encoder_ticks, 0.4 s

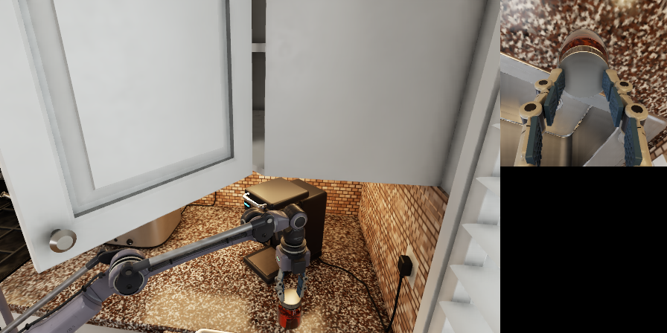R joints 15 57 81 0 90 95, 625 -164 108, 0 0 -100, 94 -35 0, 44. Camera 173 -618 731, 54 76 -37, 82 -58 -1
2215,2699,2967,2047,3071,3135,44

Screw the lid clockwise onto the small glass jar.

2215,2704,2998,2048,3074,3233,39
